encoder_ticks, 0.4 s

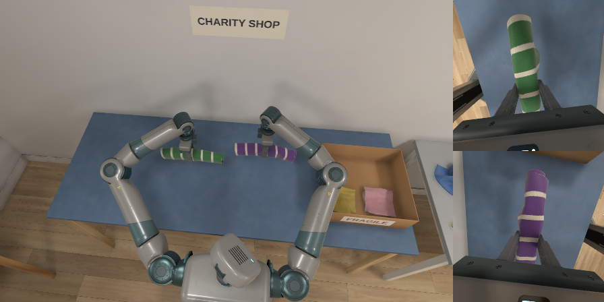R joints 110 23 -87 77 106 -104 -33, 662 -116 1072, -1 0 -100, -100 -1 1, 44. L joints 114 40 -90 94 109 -103 -33, 601 241 1070, 0 0 -100, 100 1 0, 49. Torso joints 588. Base. Camera -88 -31 2245, 53 7 -85, 11 -99 -2
3299,2305,1055,2925,3256,867,1668,44,3341,2505,1023,3122,3288,871,1673,49,588,0,0,2048

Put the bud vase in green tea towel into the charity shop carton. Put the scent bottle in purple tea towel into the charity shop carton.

3299,2305,1055,2924,3257,867,1668,39,3342,2505,1023,3122,3288,870,1673,44,589,0,-90,2049
